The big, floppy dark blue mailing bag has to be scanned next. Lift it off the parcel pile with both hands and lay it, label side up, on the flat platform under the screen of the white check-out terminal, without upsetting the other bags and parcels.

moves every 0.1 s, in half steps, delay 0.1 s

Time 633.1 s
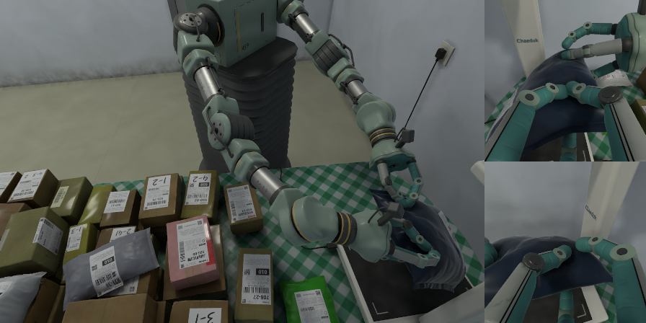C547 R579625305596526487476548415027t500501646i520511645m466523649e486605374 L580625329500523403414451489017t500509645i501498644m464489648e565603456

Rt500503498i502501500m517487495
Rt500502499i504502501m515488496 Lt500494497
Rt500502499i504503502m514489496 Lm523503494
Rt500502499i504503502
Ri503502501m513490496
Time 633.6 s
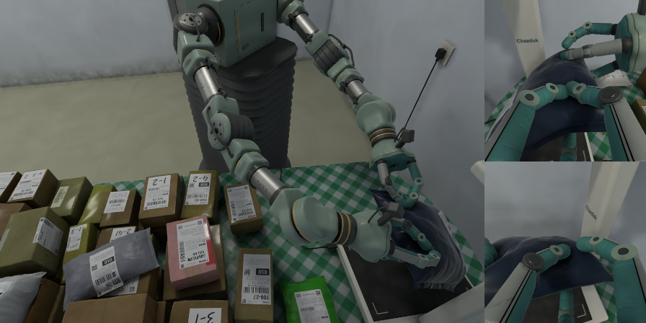C547 R579625305596526487476548415029t500499647i522513645m466523649e486605374 L580625329500523403414451489017t500509645i501498643m464489648e565603456

Rm513490497 Lm522503494
Rt500504498i500500499m515489496
Rt500507497i496498499m519486495 Lt500495497
R497496508t500509495i493496498m522484493 L495496511i494506496
R497502508t500509495i493496498m523484493e518494502 L495504511e497506498
R497514508t500506496i497498499m520485494e516508501 L495516511e498520499
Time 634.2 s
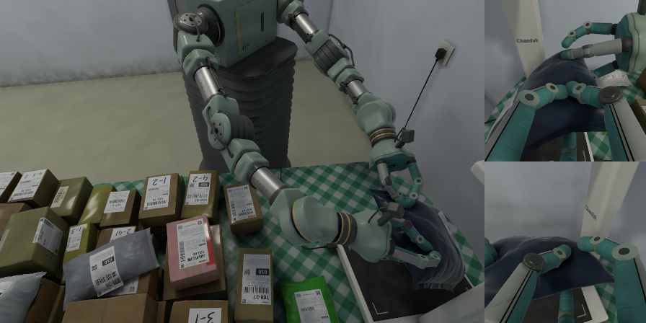C547 R579625304596526487476548415029t500501647i521513645m465523649e486604374 L580625329500523403414451489017t500509645i501498643m464489648e565603456

R498528511t500504498i501501500m517487495e513526502 L495530511t500494497i493506495e498536499
R497544508t500502499i504502502m515488496e513534502 L497546512e497546498
R497554508500500500500t500502499i505503502m514489496e518536502 L495554511e491550496
R497552508t500503498e518538502 L495554511e492550495
R498548511t500503498i503502500m514489496e515540503 L495550511e493548496
